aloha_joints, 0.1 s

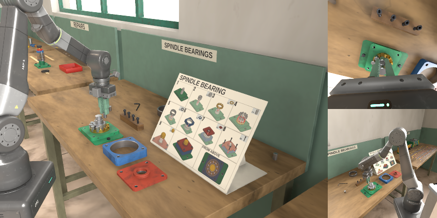R joints -61 30 96 0 55 3, 330 347 91, 0 0 -100, 85 -53 0, 14. Torso joints 465. Base. Camera 587 -873 576, 0 93 -37, 100 -1 -2
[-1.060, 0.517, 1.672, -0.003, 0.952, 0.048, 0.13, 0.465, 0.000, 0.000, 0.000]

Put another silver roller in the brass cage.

[-1.060, 0.536, 1.684, -0.004, 0.923, 0.055, 0.00, 0.465, 0.000, 0.000, 0.000]
